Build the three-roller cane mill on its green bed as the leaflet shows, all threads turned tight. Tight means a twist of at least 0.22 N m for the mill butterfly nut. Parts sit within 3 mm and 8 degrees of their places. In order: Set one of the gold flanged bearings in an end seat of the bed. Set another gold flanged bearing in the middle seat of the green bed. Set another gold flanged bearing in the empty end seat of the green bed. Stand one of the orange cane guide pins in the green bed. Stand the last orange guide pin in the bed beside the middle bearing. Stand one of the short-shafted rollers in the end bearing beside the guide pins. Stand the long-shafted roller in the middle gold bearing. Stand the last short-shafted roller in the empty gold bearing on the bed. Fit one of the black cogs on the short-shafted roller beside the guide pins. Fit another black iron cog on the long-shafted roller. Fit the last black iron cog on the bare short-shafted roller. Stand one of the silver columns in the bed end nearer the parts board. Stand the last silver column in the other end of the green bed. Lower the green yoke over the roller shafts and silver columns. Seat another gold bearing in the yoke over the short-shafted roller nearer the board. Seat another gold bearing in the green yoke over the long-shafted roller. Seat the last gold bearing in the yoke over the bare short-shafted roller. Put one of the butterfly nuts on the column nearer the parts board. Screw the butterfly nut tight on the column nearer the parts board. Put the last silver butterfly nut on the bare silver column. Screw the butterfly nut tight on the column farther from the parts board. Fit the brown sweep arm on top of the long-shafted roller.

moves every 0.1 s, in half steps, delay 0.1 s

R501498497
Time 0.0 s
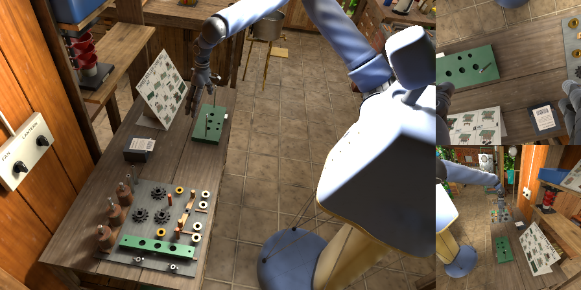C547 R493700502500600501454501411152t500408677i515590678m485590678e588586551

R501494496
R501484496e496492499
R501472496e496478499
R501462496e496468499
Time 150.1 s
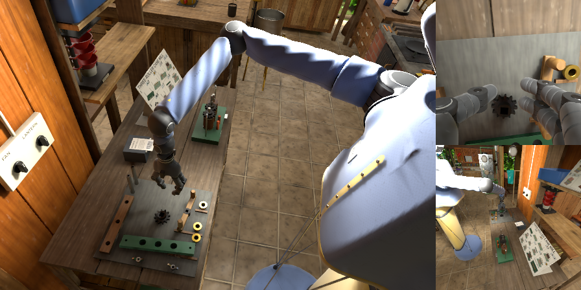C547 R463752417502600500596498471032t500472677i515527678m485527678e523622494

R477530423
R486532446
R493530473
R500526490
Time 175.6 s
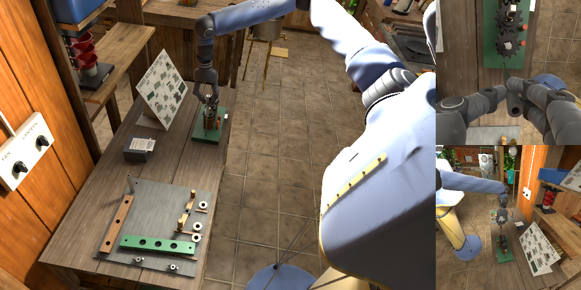C547 R500714520509599494598491484001t500487676i515507677m485513678e595595544

R502568496e482530498
R503574498
R504572499
R506572498
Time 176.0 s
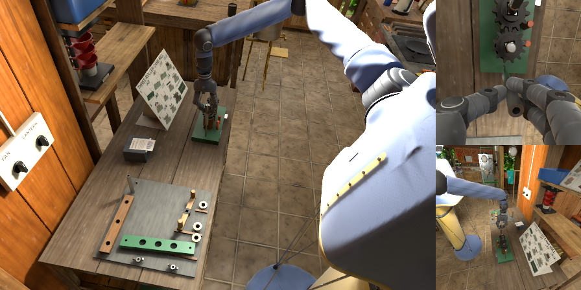C547 R500729520509599494598490484000t500487676i515507677m485513678e591600544

R504568499t500511495i500496498
R504558499
R506542498e488524496
R504526499e490512497
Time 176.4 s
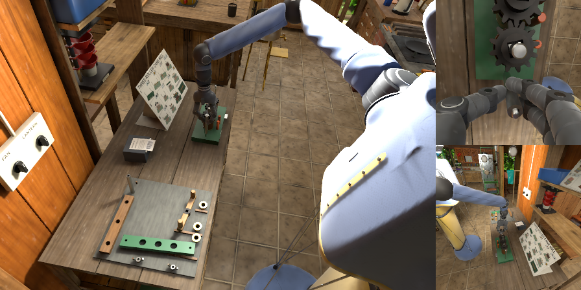C547 R500744520509599494598490484000t500487676i515505676m485513678e588608544

R504518499t500509496i500498499m500491496
Rt500503499i500499500m500497499
Rt500499500i500501500m500501500
Rt500498500i500502500m500502500
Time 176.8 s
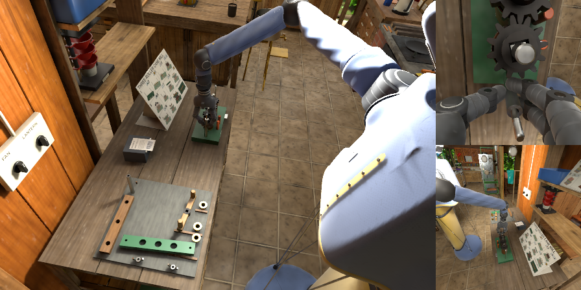C547 R500749520509599494598490484001t500486676i515505676m485513678e587610543

Rt500497500i500504500m500503500
Rt500497499i500505500m500504499
Rt500492499i500513501m500508499
Rt500493500i500512502m500508500
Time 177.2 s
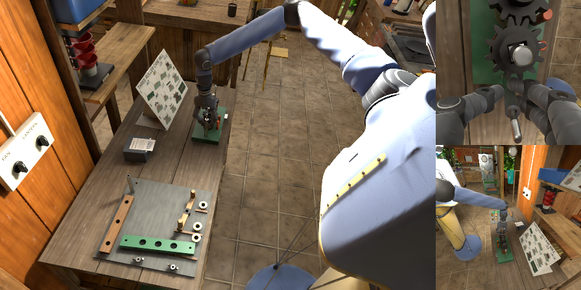C547 R501749520509599494598490484008t500482677i515508676m485516678e587610543

Rt500497500m500504500
Ri500505501
R502494496t500501500m500499500
R502482496
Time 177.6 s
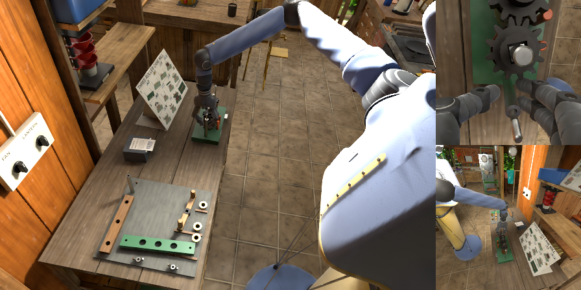C547 R501749520509599494598490484022t500476676i515520678m485523678e587610543

R500466497
R502442499
R501422494
R490412483500502500500e500466497
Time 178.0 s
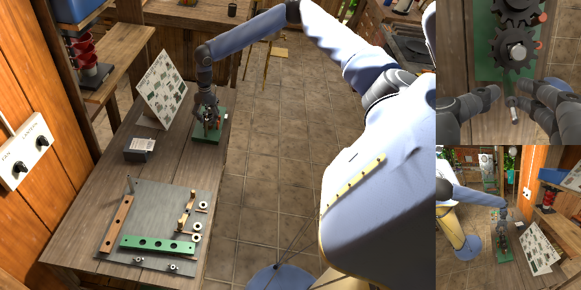C547 R501742521508599494598491484022t500477676i515521678m485522678e589607544

R475416469502504499500e480464489
R455438446502506499500e453472479
R440468430502506499500t500499500i500501500m500501500e430490471
R432488421502506499500e419498464
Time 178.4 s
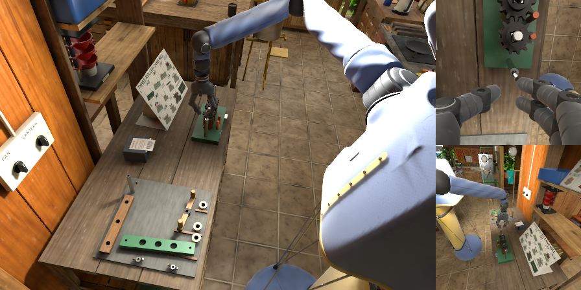C547 R495726514508600495598492481022t500477676i515522678m485522678e586599542

R431498419502506499500e416504461
R433502420501506502500e421510461
R433502420501506502500e425510460
R433504420501506502500e420512453
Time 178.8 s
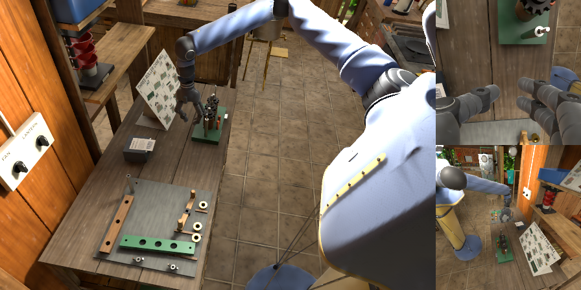C547 R480725498508600496597491476024t500476676i515522678m485523678e569599534

R433506420501506502500e420516449
R432504421501506502500e424516448
R433506420501506502500e427512446
R433506420501506502500
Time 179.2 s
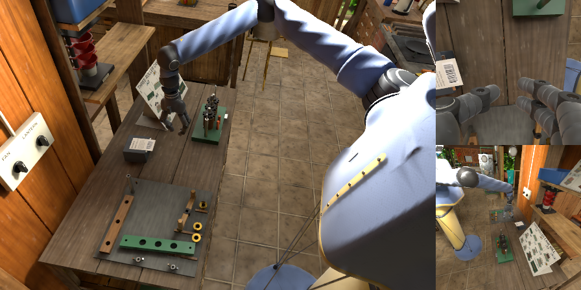C547 R463727478507600496595492471024t500476676i515522678m485523678e548601520

R433504420501506502500
R432504421501506502500
R432506421502506503500
R433506420502506503500
